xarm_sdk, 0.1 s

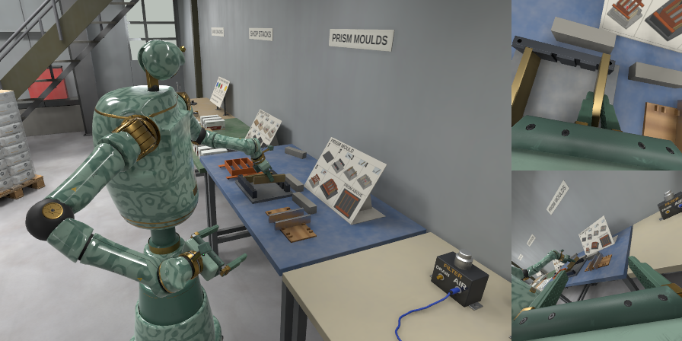R 314 -349 240, 60 80 -7, 72 -58 -39, 110. L 430 422 96, 45 19 -87, 42 -91 1, 14. Base. Camera 432 -1158 807, -4 92 -39, 100 5 0
right.set_servo_cartesian([313.7, -349.4, 239.6, -99.6, -66.7, -28.2])
right.set_gripper_position(850)
left.set_servo_cartesian([430.0, 422.2, 96.0, 179.3, -29.1, 24.9])
left.set_gripper_position(107)
base.move(0.0, 0.0, 0.0)

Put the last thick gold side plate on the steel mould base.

right.set_servo_cartesian([313.3, -349.9, 239.5, -99.5, -66.8, -28.3])
left.set_servo_cartesian([428.9, 421.6, 96.7, 179.3, -29.2, 24.9])
left.set_gripper_position(0)
